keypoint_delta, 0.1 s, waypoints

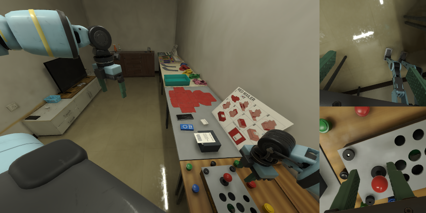R 362 498 201, 0 100 0, -3 0 -100, 43. L -211 235 434, 0 100 0, 89 0 -45, 110. Base. Camera 648, 0 59 81, 100 0 0

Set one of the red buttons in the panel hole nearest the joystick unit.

R571527499500500505502500496 L500500500500500500500500500 B500500500
